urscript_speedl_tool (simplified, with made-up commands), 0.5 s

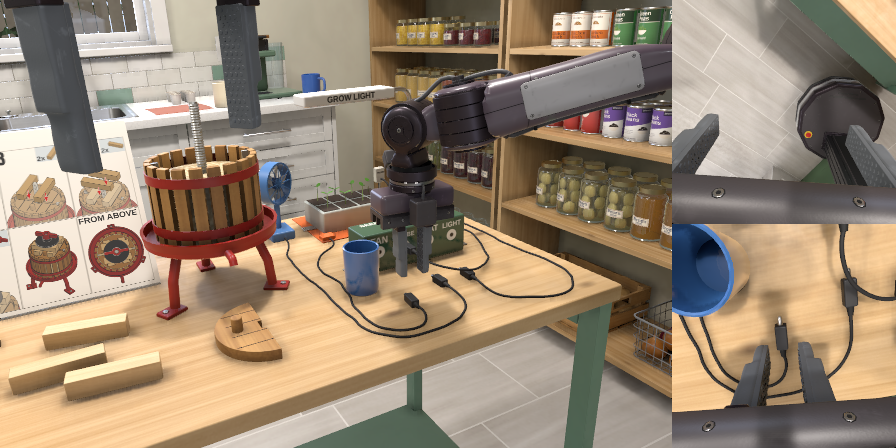R 96 336 734, 0 100 0, 95 0 32, 24. L -94 46 304, 0 100 0, 52 0 86, 110. Camera 399, -2 34 94, 100 5 0

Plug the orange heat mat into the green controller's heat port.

right: speedl(in_tool([-0.007, -0.004, 0.019, 0.00, 0.00, 0.00]), a=5)
right: rq_move(200)
left: speedl(in_tool([0.001, 0.001, 0.000, 0.00, 0.00, 0.00]), a=5)
left: rq_move(0)
